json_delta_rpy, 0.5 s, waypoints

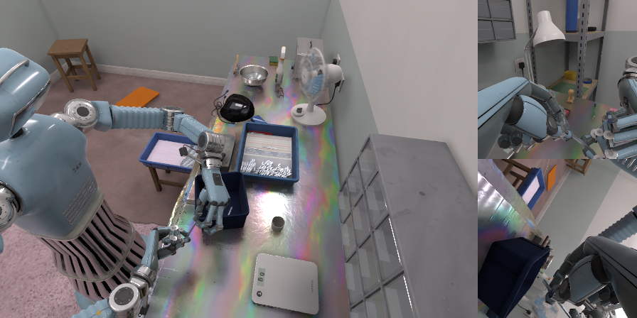R 475 -51 196, 82 51 -25, -55 82 -13, 0, tips 18 76 126, 19 94 127, 6 65 80, -10 65 57, -22 63 51. L 521 -14 246, -46 -41 -79, -65 76 -1, 12, tips 25 -79 126, 25 -95 126, 7 -119 127, -9 -63 65, -21 -61 57. Camera 685 -384 953, -10 67 -74, 99 17 3

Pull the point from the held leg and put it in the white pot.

{"right": {"position": {"x": -0.1, "y": -0.3, "z": -0.3}, "thumb": {"thumb_x": -1.4, "thumb_y": 7.5, "thumb_z": -2.7}, "index": {"index_x": 0.2, "index_y": -9.0, "index_z": -3.1}, "middle": {"middle_x": 1.5, "middle_y": -0.2, "middle_z": -3.8}, "ring": {"ring_x": -0.4, "ring_y": 0.6, "ring_z": -0.1}, "little": {"little_x": 0.4, "little_y": -0.9, "little_z": -0.1}}, "left": {"position": {"x": 1.8, "y": 1.2, "z": 2.1}, "grip": 0.08, "thumb": {"thumb_x": 1.2, "thumb_y": -2.0, "thumb_z": -0.3}, "index": {"index_x": -0.9, "index_y": 1.9, "index_z": -0.2}, "middle": {"middle_x": 0.0, "middle_y": 0.6, "middle_z": -0.1}, "ring": {"ring_x": -0.2, "ring_y": -0.3, "ring_z": -0.3}, "little": {"little_x": 0.3, "little_y": 0.2, "little_z": -0.2}}}
